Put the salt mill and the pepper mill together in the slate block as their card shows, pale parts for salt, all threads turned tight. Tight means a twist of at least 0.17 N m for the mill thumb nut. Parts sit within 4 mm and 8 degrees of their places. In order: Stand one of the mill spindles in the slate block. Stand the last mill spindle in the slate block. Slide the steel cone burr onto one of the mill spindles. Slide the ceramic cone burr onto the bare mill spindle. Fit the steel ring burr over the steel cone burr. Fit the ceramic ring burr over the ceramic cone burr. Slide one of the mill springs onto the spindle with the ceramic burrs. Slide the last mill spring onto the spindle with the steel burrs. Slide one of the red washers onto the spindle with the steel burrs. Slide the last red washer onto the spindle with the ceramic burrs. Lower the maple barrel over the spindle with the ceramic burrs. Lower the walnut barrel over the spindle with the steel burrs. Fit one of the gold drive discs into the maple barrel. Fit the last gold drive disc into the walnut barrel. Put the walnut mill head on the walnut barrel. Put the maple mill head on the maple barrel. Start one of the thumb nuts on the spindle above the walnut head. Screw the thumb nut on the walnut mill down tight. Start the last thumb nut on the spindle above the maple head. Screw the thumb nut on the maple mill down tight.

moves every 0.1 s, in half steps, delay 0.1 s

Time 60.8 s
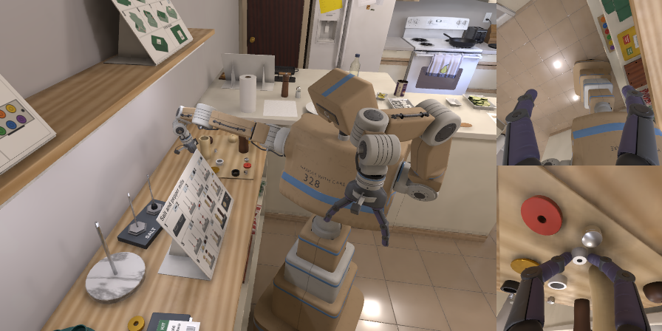C534 R434714584532593516456500590022t500481646i500520647e453628538 L566635386500600500416500555126t500575646i500426647e614577421

Rt500505499i500493498
hold
hold
R504486502
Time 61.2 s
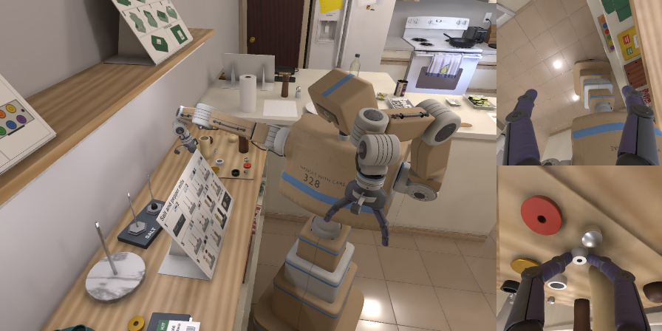C534 R434714584532593516456500590019t500483646i500518646e453628538 L566635386500600500416500555126t500575646i500426647e614577421

R504470502
R504444500t500505498i500492498
R504422500t500506498i500491498
R503402499t500507497i500490497
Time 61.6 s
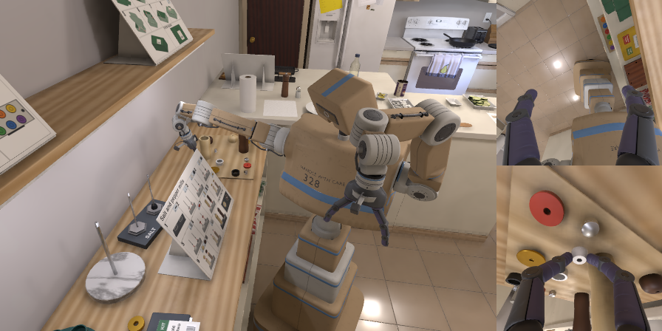C534 R434707584532594516456500590018t500483646i500518646e454624538 L566635386500600500416500555126t500575646i500426647e614577421

R503392499t500509497i500488496
R504388500501500498500
R506396502
R506416502
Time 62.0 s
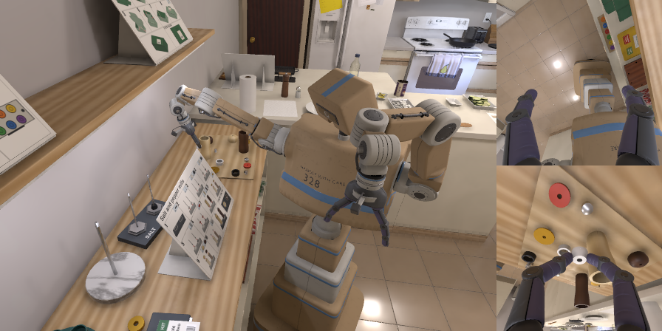C534 R434686584532594516456500590017t500484646i500517646e459612539 L566635386500600500416500555126t500575646i500426647e614577421

R504442502
R503468499
R503486499
R504496500
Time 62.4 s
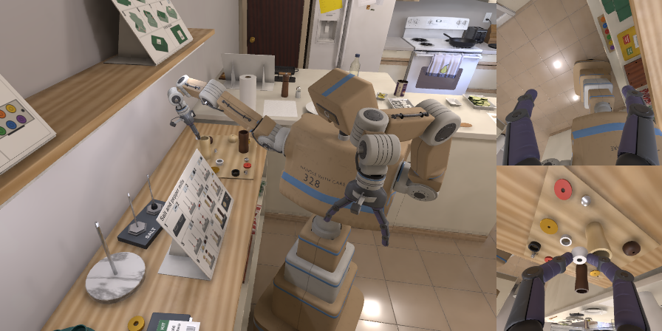C534 R434676584532593516456500590017t500484646i500517646e463605542 L566635386500600500416500555126t500575646i500426647e613577421

hold
B501500500
B507503500
B517507500
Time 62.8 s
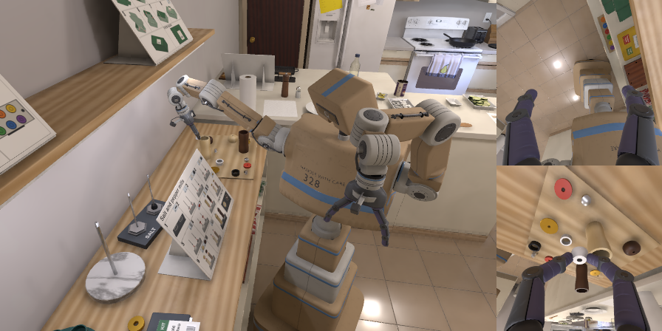C534 R434676584532593516456500590017t500484646i500517646e463605542 L566635386500600500416500555126t500575646i500426647e613577421

B528512500
B536515499
B539516499
B538515499
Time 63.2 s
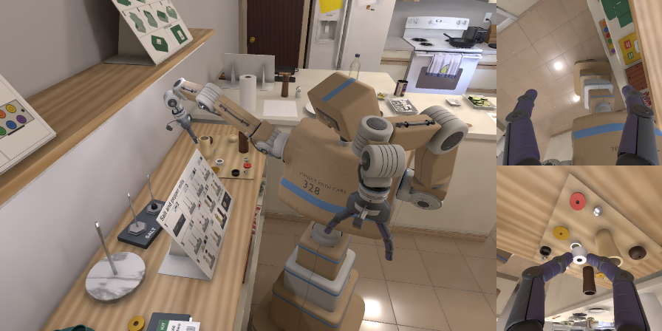C534 R432675571532593516456500590017t500484646i500517646e461605531 L564635373500600500416500555126t500575646i500426647e612577410

B531513500
B522509500
hold
hold
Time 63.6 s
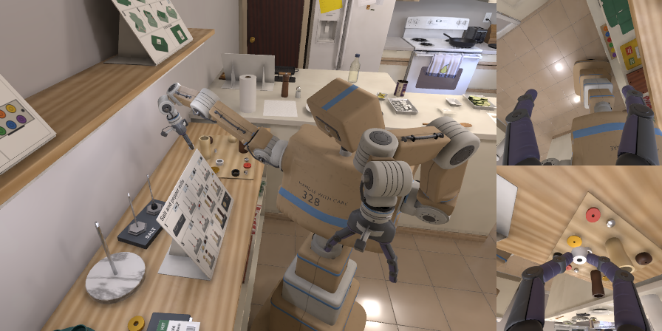C534 R429676559532593516456500590017t500484646i500517646e459605518 L561635361500600500416500555126t500575646i500426647e609577397

hold
R503496499
hold
hold
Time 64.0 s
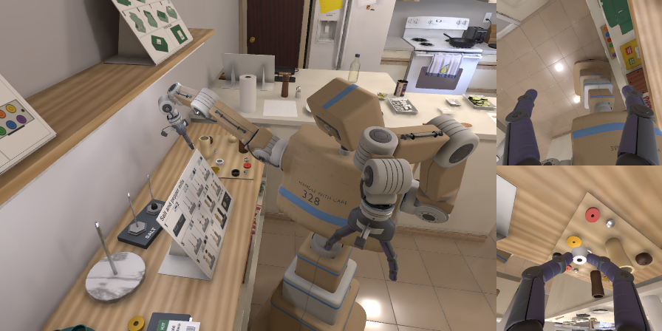C534 R429676560532593516456500590017t500484646i500517646e459605518 L561635362500600500416500555126t500575646i500426647e609577396

hold
hold
R504476502
R503450497500502500500
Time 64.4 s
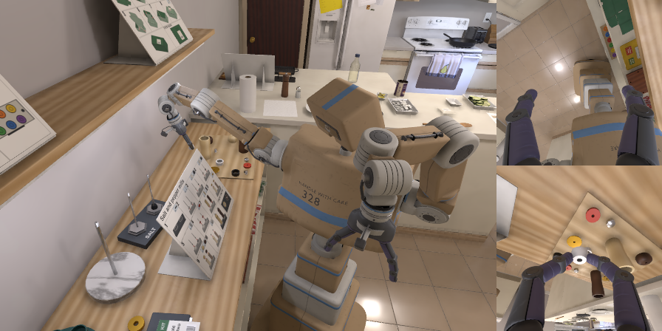C534 R429675560533593516456500590017t500484646i500517646e459605518 L561635362500600500416500555126t500575646i500426647e609577396

R497424486500512500500
R491414470500524500500
R480434442500536500500
R470464414500544500500
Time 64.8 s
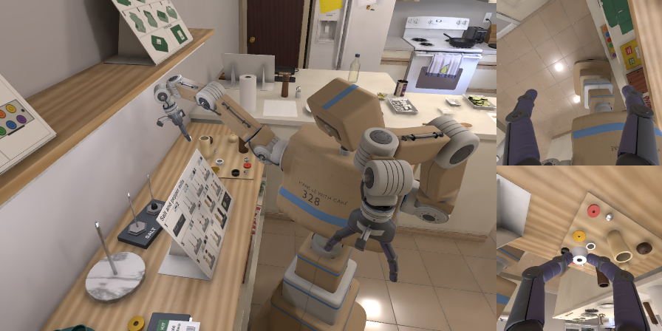C534 R427661556534593512466500594017t500484646i500517646e464600522 L561635361500600500416500555126t500575646i500426647e609577396

R461486395500552500500
R461494395500556500500
R465496401498558499500
R465498406498558499500
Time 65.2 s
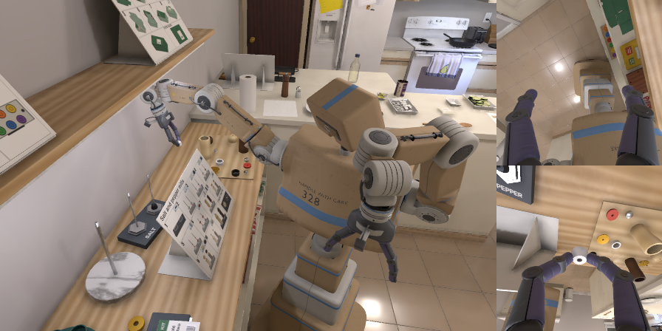C534 R419658535536593500502499600017t500484646i500517646e463600519 L561635361500600500416500555126t500575646i500426647e608577396

R465498410497558501500
R467498411499558502500
R469498412499558502500
R469498412499558502500
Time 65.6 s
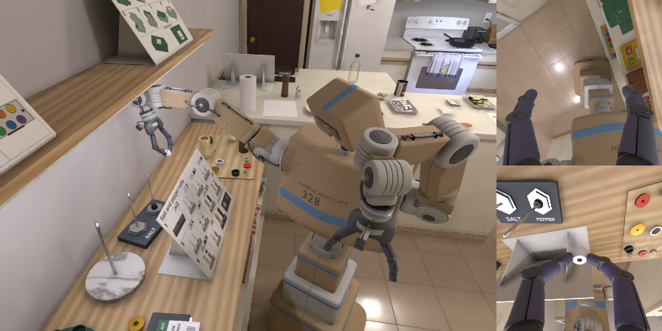C534 R411658516533593486541499591017t500484646i500517646e460602515 L561635361500600500416500555126t500575646i500426647e609577396

R469498412499558502500
R469498412499558502500
R469500407499558502500
R465498401499558502500
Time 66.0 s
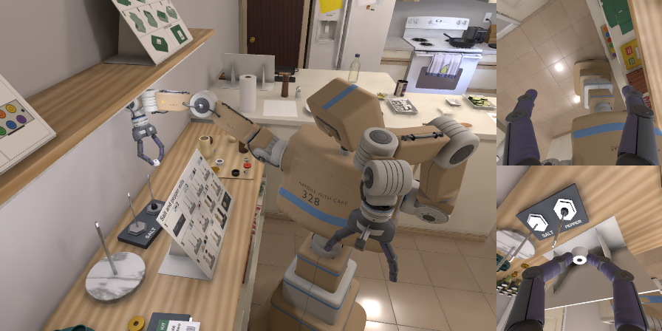C534 R404658498525593474573500568017t500484646i500517646e458602510 L561635361500600500416500555126t500575646i500426647e609577396

R463498396499556502500
R463498396499552502500
R464498399499546502500
R466498404499540502500
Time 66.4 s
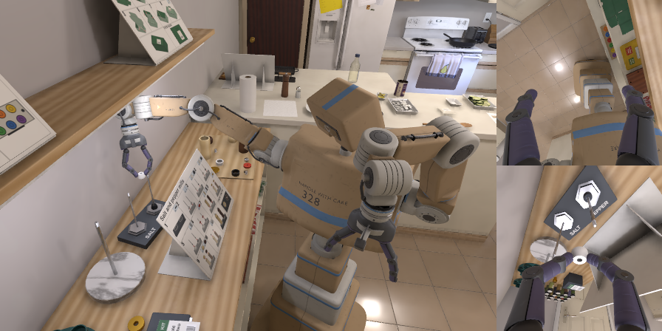C534 R396658476513593467593499536017t500484646i500517646e457602502 L561635361500600500416500555126t500575646i500426647e609577396

R472502421499528502500
R480506444497516501500
R490506472
R499502491
